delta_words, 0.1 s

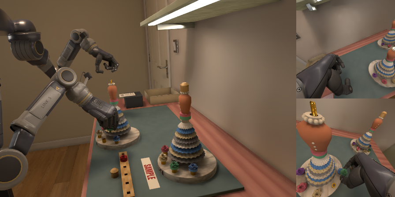R -165 302 720, 2 95 31, 97 5 -23, 11, tips 15 29 124, 16 63 125, 7 45 63, -10 42 56, -22 42 51. L -210 144 1019, 6 94 -34, -98 0 -19, 22, tips 17 -21 107, 17 -72 108, 6 -44 74, -10 -40 66, -21 -39 60. Base. Camera 1245, -2 27 96, 100 7 0

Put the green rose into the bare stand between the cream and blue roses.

R left 25 down 12 away 16 tipaway 1 cw 5 tipright 3 close 11t501507498i501492498m500500500r500500500l500500500 L left 1 open 1t500500500i500500500m500500500r500500500l500500500
